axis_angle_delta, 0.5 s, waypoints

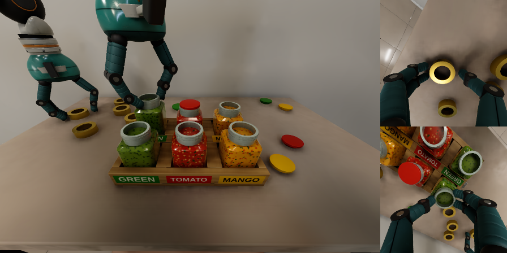R 428 78 104, 0 0 -100, -62 78 0, 31, tips 0 -23 144, 12 25 145, -12 24 146. L 533 331 18, -1 0 -100, 55 -83 0, 58, tips 0 38 145, 12 -37 146, -12 -36 146. Base. Head 0 35. Camera 197 0 194, 82 0 -57, 0 -100 0

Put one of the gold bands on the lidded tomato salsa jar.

right position: 0.0 0.0 -1.8; rotation: 0.43 -0.90 -0.05 0.1; gripper: 1.6; thumb: 0.0 2.9 -1.4; index: 0.0 -2.5 -0.9; middle: 0.0 -2.5 -0.9
left position: 0.0 0.0 -0.2; rotation: 0.24 -0.22 -0.95 0.8; gripper: 4.0; thumb: 0.0 -0.9 0.0; index: 0.0 0.9 0.0; middle: 0.0 0.9 0.0
base: -0.1 0.0 0.0
